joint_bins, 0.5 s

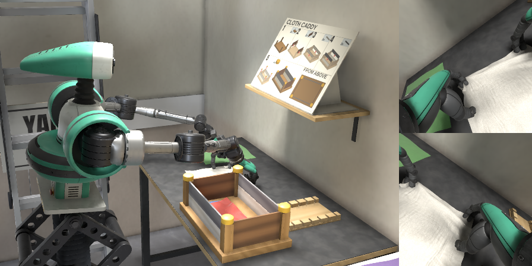R joints 89 1 -105 46 -111 48 -119, 661 46 819, -8 12 -99, 100 0 -8, 57, tips 15 10 124, 24 83 125, 6 81 125, -10 40 66, -21 39 59. L joints 77 41 -82 68 67 -48 33, 659 237 819, -8 -11 -99, -100 2 8, 58, tips 15 -11 124, 24 -83 126, 7 -84 126, -10 -41 66, -22 -39 59. Torso joints 243. Base. Camera -190 -1497 1660, 37 87 -34, 92 -39 2

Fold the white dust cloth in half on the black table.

124 118 132 105 135 126 111 167 128 128 128 128 128 128 129 130 127 128 128 128 128 128 128 129 120 130 114 132 129 119 168 128 128 128 128 127 127 127 129 128 128 128 128 128 128 128 128 128 128 128
